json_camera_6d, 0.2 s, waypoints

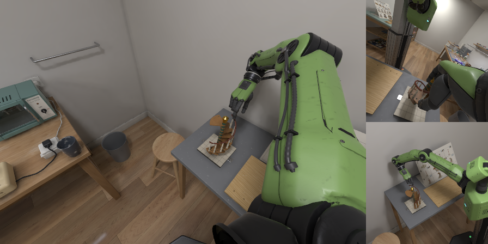R 243 -37 637, 0 81 58, -76 38 -53, 35, tips 15 12 124, 15 81 126, 6 43 74, -10 40 66. Base. Head -29 46. Camera 674, 0 -70 -72
{"arm": {"position": [0.243, -0.037, 0.637], "rotation": [0.652, 0.444, -0.615, -0.759, 0.378, -0.531], "gripper": 0.035, "thumb": [0.015, 0.012, 0.124], "index": [0.015, 0.081, 0.126], "middle": [0.006, 0.043, 0.074], "ring": [-0.010, 0.040, 0.066]}, "base": [0.000, 0.000, 0.000], "head": [-0.499, 0.801]}

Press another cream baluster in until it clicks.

{"arm": {"position": [0.242, -0.021, 0.654], "rotation": [0.652, 0.444, -0.615, -0.759, 0.375, -0.533], "gripper": 0.034, "thumb": [0.015, 0.013, 0.124], "index": [0.015, 0.081, 0.126], "middle": [0.006, 0.043, 0.074], "ring": [-0.010, 0.040, 0.065]}, "base": [0.000, 0.000, 0.000], "head": [-0.498, 0.801]}
